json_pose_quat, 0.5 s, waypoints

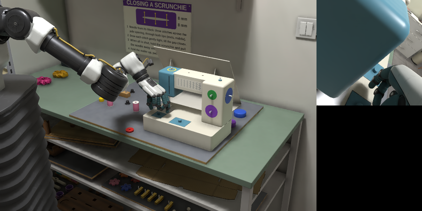R 259 -590 911, -1 -5 -100, -49 -87 5, 49, tips 18 9 123, 17 90 125, 5 56 109, -10 40 66, -21 39 59. Base. Camera -1115 -733 1570, 90 9 -42, 9 -100 -2
{"arm": {"position": [0.259, -0.590, 0.911], "rotation": [0.026, 0.967, -0.253, 0.000], "gripper": 0.049, "thumb": [0.018, 0.009, 0.123], "index": [0.017, 0.090, 0.125], "middle": [0.005, 0.056, 0.109], "ring": [-0.010, 0.040, 0.066], "little": [-0.021, 0.039, 0.059]}, "base": [0.000, 0.000, 0.000]}

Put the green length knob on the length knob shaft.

{"arm": {"gripper": 0.096, "thumb": [0.015, -0.013, 0.123], "index": [0.024, 0.105, 0.124], "middle": [0.006, 0.106, 0.125]}}
